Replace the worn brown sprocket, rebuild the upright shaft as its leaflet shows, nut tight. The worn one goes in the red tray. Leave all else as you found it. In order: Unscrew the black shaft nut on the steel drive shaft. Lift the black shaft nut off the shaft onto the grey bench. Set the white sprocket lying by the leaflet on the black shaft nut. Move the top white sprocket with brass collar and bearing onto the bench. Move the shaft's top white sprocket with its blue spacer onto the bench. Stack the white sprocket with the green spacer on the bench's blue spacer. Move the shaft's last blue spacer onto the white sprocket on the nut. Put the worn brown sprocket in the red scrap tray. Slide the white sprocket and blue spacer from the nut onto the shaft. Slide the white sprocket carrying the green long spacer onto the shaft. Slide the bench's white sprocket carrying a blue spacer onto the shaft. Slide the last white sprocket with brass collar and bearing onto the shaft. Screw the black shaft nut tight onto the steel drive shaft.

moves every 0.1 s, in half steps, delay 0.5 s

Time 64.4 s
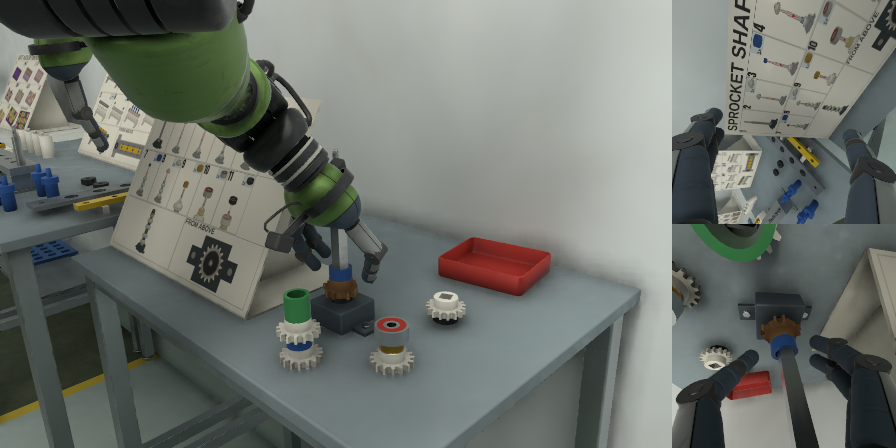C518 R502571414518587545419488557055t500463646i512536647m488536647e478490318 L423525471535572560464569438126t500575645i512426647m488426647e367489375

Rt500504499i500496499m500496499
Rt500512496i500490497m500490497
Rt500501500i500499500m500501500
Rt500505498i500495498m500497499
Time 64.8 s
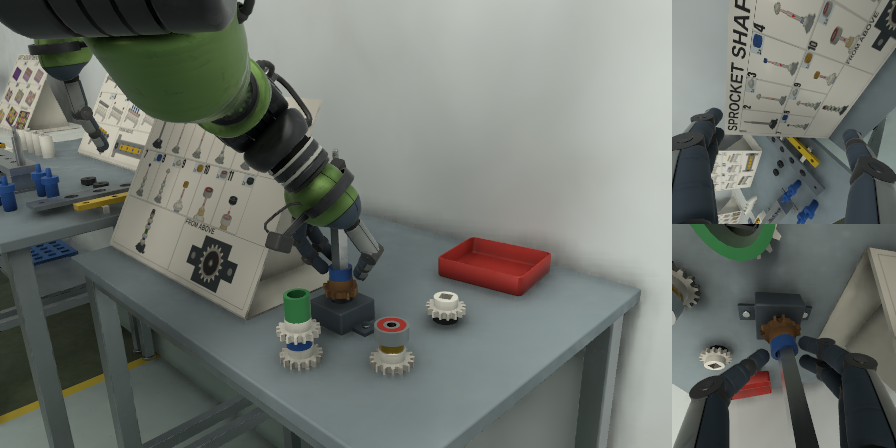C518 R502571414518587545419488557029t500477646i512523647m488523647e478490318 L423525470535572560464569438126t500575645i512426647m488426647e367489375

R499496498t500509497i500490497m500496499
R499484498t500511496i500489497m500493498
R499466498i500489497
R500436500t500509497
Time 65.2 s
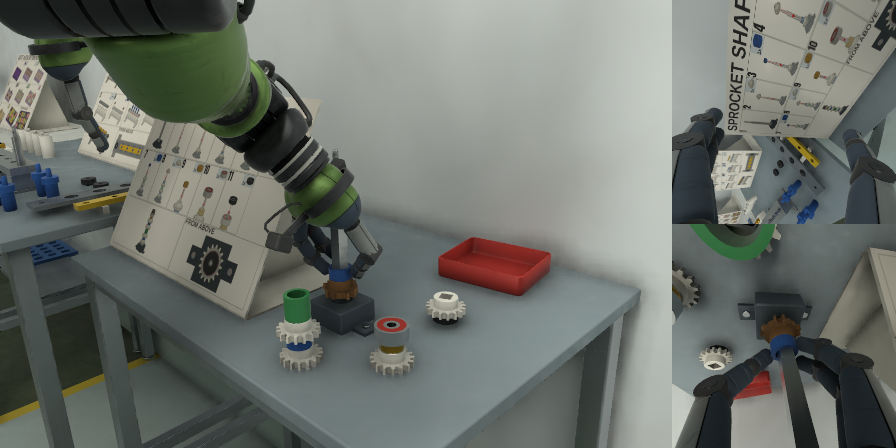C518 R502571414518587545419488557020t500481644i512521646m488517645e478490318 L423525471535572560464569438126t500575645i512426647m488426647e367489375

R500406500t500507498i500490497m500499500
R499382498t500505499i500491498m500501501
R499368498t500504499i500492498m500502501
R499362498i500493498m500502501
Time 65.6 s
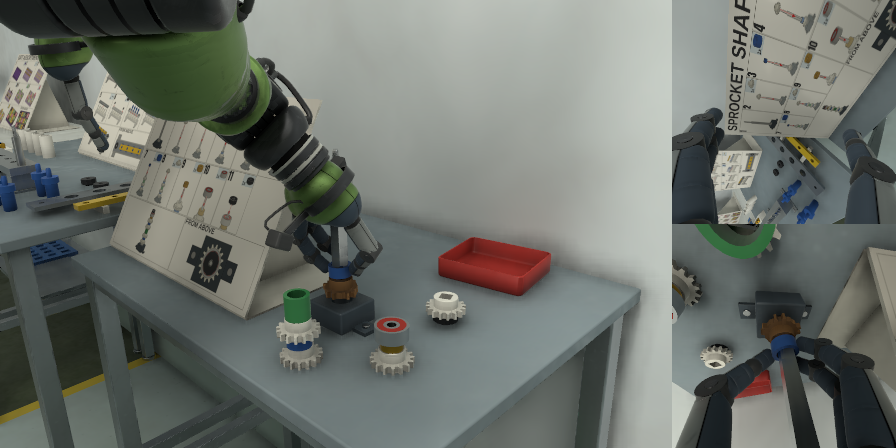C518 R502570414518587545419488557018t500482644i512521646m488513644e478490318 L424525471535572560464569438126t500575645i512426647m488426647e367489375

R499362498t500502500m500503501
R504370499t500501500i500494499
R516392497500502500500i500495499m500503501
R542438493500504500500t500501500
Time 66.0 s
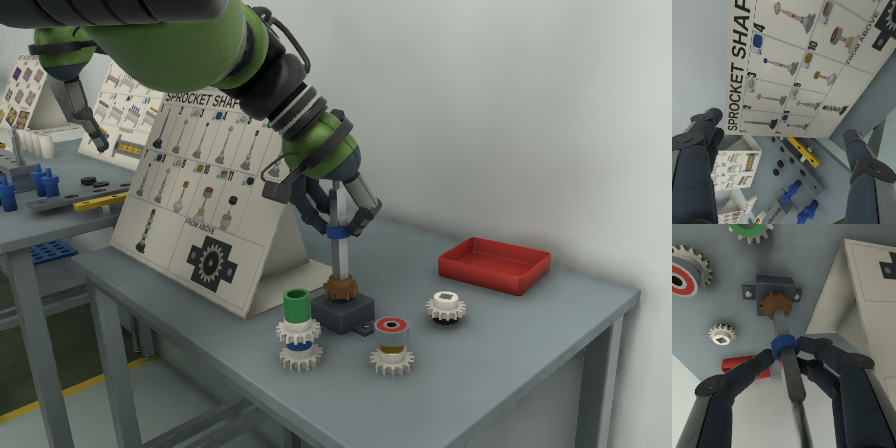C518 R502555414518587545419488557018t500482644i512521647m488513644e478489315 L423525471535572560464569438126t500575645i512426647m488426647e367489375

R568488489500506500500i500496499
R590536487500508500500t500501500m500502500
R602570485500508500500i500497499
R600596485499508498500t500501499
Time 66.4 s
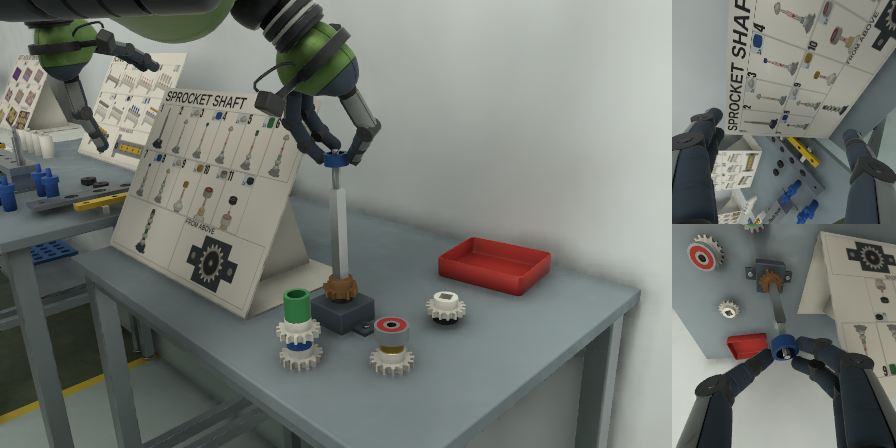C518 R503533414518587545419487557020t500481645i512521647m488515645e478488313 L423525470535572560464569438126t500575645i512426647m488426647e367489375

R590614487501508497500
R574628487t500502499i500496499
R558636490502506499500t500504499i500495499m500498500
R543636491t500507498i500493498m500496499
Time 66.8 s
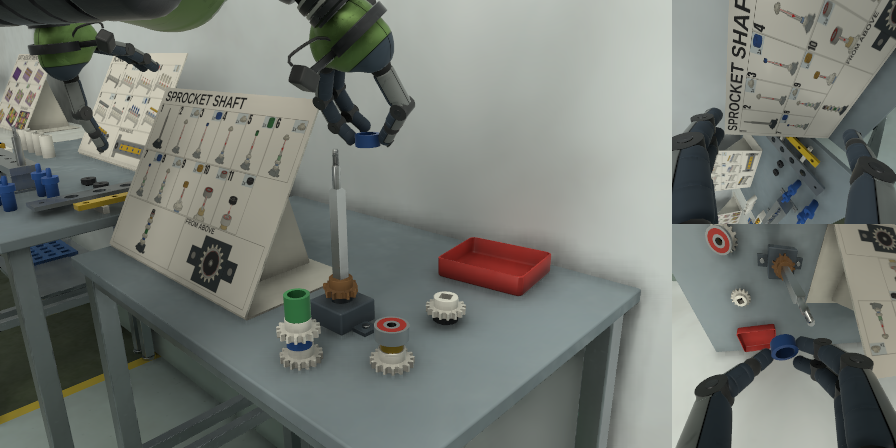C518 R514531413519588544420487559022t500480645i512521647m488517646e472488314 L423525470535572560464569438126t500575645i512426647m488426647e367489375

R532624494499504498500i500492498
R521598493
R513566496t500504499i500494498m500499500
R507536496t500503499m500501500
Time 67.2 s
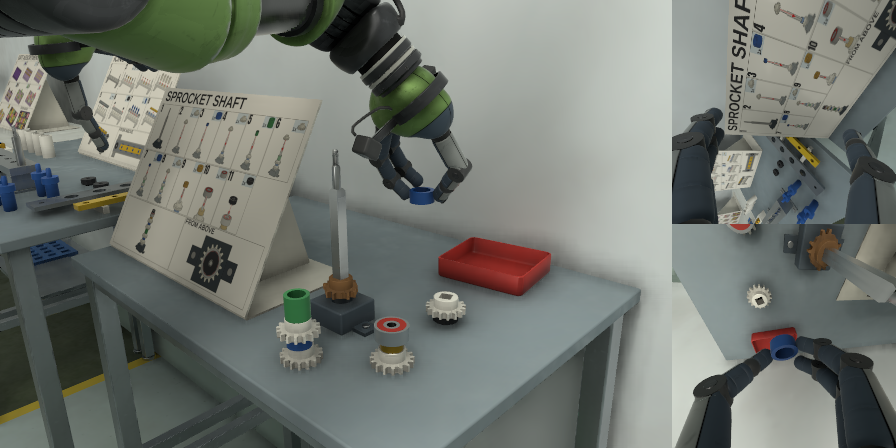C518 R528550411521587544423487562022t500480645i512521647m488518646e466489320 L423525471535572560464569438126t500575645i512426647m488426647e367489375

Rt500502500i500495499m500502501
hold
R497502499t500502500
Rt500502500i500496499m500501501
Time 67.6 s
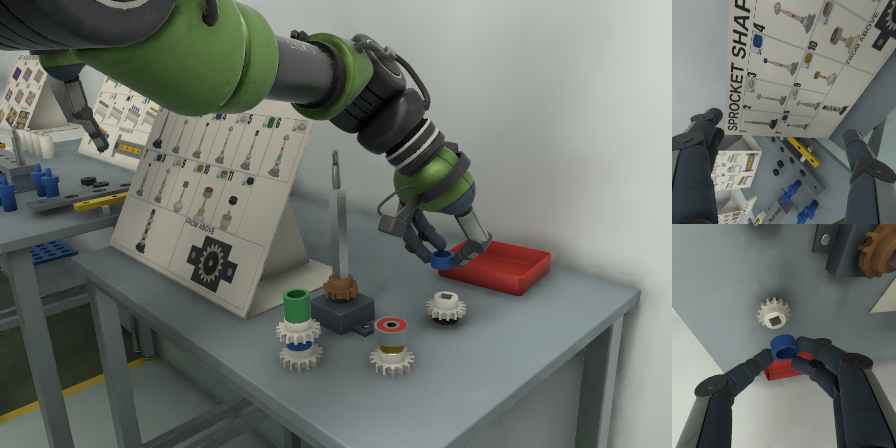C518 R534568410522587543424488563019t500481645i512521647m488514645e467491326 L424525471535572560464569438126t500575645i512426647m488426647e367489375

Rt500501500i500497499m500502501
R500508500503500503500
R499518498504500505500m500502500
R499528498504500505500t500501499i500498499
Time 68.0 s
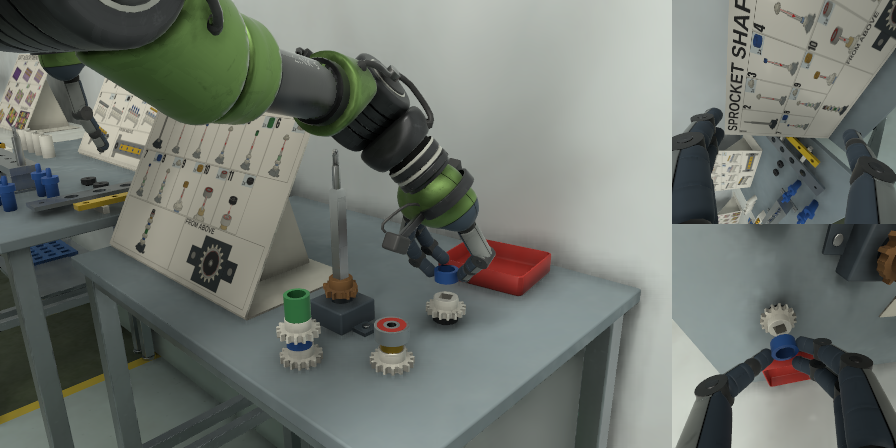C518 R534572410522587543424488564021t500480645i512521647m488516646e467491327 L424525471535572560464569438126t500575645i512426647m488426647e367489375

R499530498503500503500
R499524498
Rt500502500i500497500m500499500
Rt500505499i500494499m500497499
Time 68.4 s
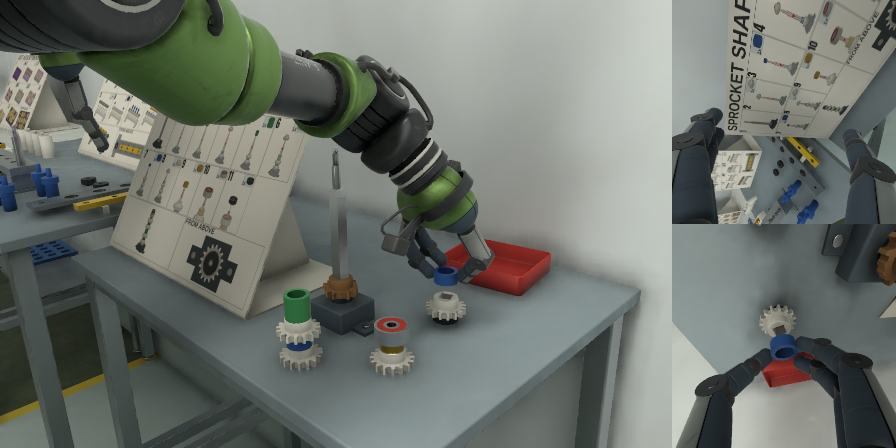C518 R534572410521587544424487564022t500480646i512521647m488517646e467491327 L424525471535572560464569438126t500575645i512426647m488426647e367489375

Rt500507498i500493498m500496499
Rt500505498i500494498m500497499
Rt500503499i500495499m500499500
Rt500502500i500497499
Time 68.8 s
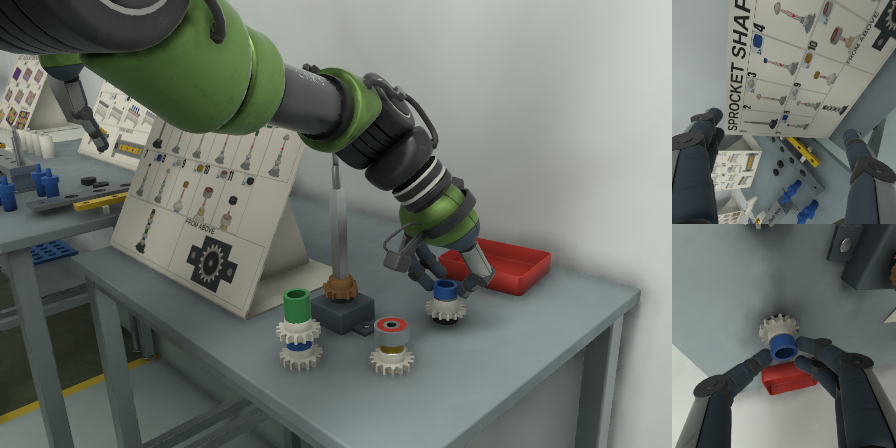C518 R534577410520587545424484563023t500479645i512521647m488519646e468492329 L424525471535572560464569438126t500575645i512426647m488426647e367489375

Rt500501500i500499500m500501500
R500498500t500499500i500501500m500502500
Rt500498500i500502500m500503500
Rt500496500i500503500m500505500
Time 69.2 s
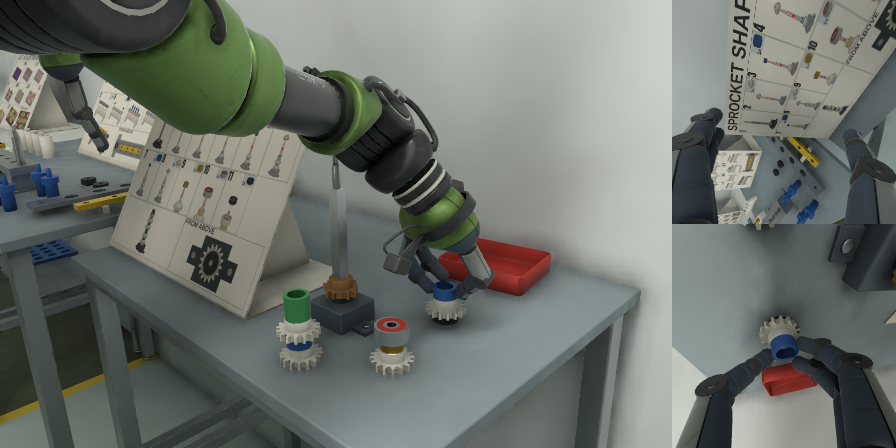C518 R534577410520587545424484563020t500481645i512521647m488515645e468492329 L423525471535572560464569438126t500575645i512426647m488426647e367489375

Rt500494500i500505500m500507500
Rt500493500i500505500m500509501
Rt500494500
Rm500505501
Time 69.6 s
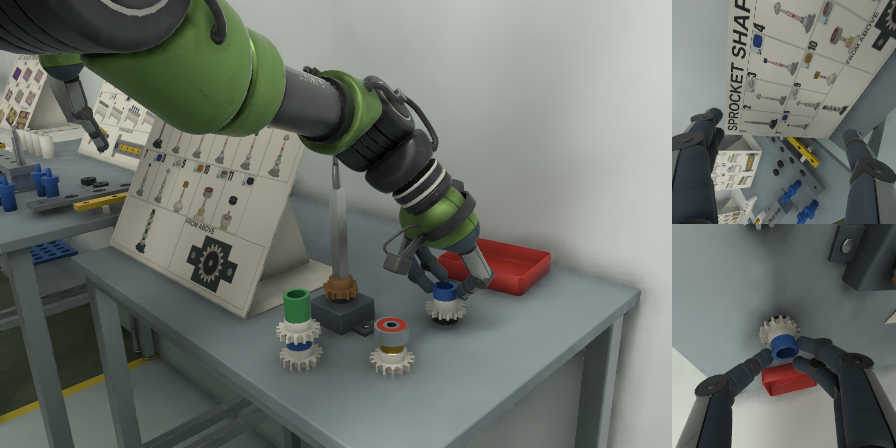C518 R534577410520587545424484563022t500480645i512522647m488516646e468492329 L424525471535572560464569438126t500575645i512426647m488426647e367489375

R499498498t500497500i500502499m500504500
R499488498t500491500i500509499m500510500
R497478497
R490466487500498500500i500507500
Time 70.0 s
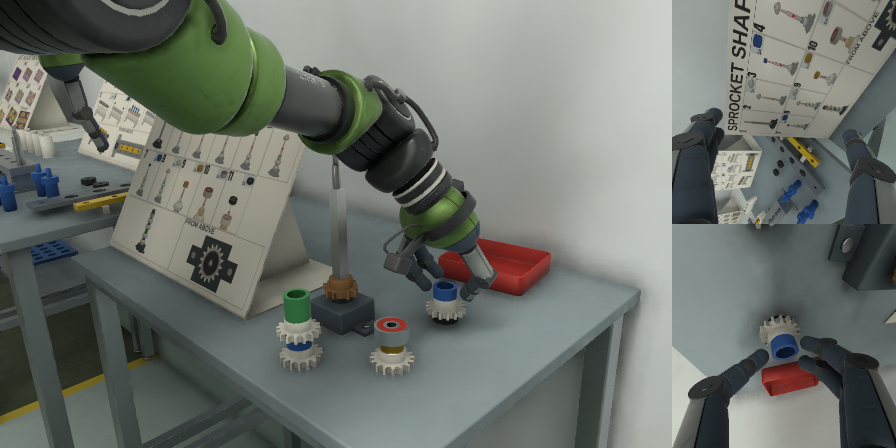C518 R534577410520587545424484563035t500474645i512527647m488524646e468492329 L424525471535572560464569438126t500575645i512426647m488426647e367489375

R479460473500496500500
R459464448500490500500
R436474430499486498500
R413482424499478498500
